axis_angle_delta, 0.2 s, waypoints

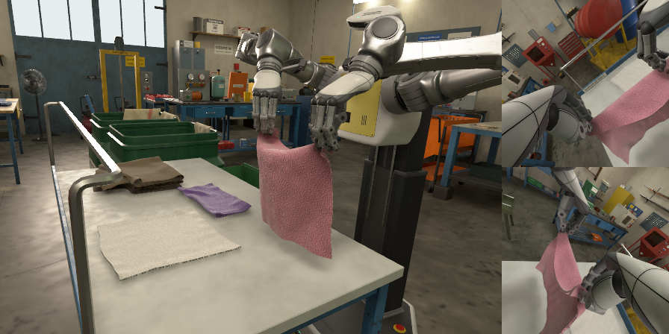R 596 231 1113, 0 0 -100, 56 83 0, 1, tips 18 48 131, 22 65 136, 7 64 135, -11 57 131. L 564 434 1113, -1 0 -100, -99 -11 1, 0, tips 19 -51 132, 28 -62 136, 5 -57 134, -11 -54 132. Base. Camera 977 976 1236, -40 -88 -26, -92 40 4

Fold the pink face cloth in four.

right position: 1.2 0.3 -0.1; rotation: -0.04 0.04 1.00 1.5; gripper: 0.0; thumb: 0.3 2.7 -1.4; index: -0.1 -2.3 -1.0; middle: -0.1 -1.2 -0.6; ring: 0.0 0.1 0.0
left position: 1.2 0.4 -0.1; rotation: 0.11 -0.99 0.00 0.4; thumb: 0.3 -2.9 -1.7; index: -0.7 2.4 -1.1; middle: 0.0 0.9 -0.4; ring: 0.0 0.0 0.0
base: 0.0 0.0 0.0
